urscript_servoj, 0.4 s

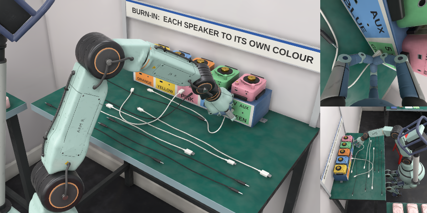R joints 23 8 101 31 22 14, 596 -198 47, 62 -12 -77, 35 -84 42, 0, tips 0 -9 132, 5 3 131, -8 5 133. Torso joints 11. Base. Camera -481 -704 828, 67 50 -54, 60 -80 1
servoj([0.4007, 0.1360, 1.7615, 0.5439, 0.3836, 0.2481])
rq_move(255)
set_thumb([0.000, -0.009, 0.132])
set_index([0.005, 0.003, 0.131])
set_middle([-0.008, 0.005, 0.133])
set_torso([0.011])
set_base([0.000, 0.000, 0.0000])

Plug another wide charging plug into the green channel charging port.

servoj([0.3877, 0.1710, 1.7090, 0.4988, 0.3927, 0.3005])
set_thumb([0.000, 0.004, 0.123])
set_index([-0.009, -0.005, 0.118])
set_middle([0.009, -0.005, 0.117])
set_base([0.000, 0.000, -0.0004])
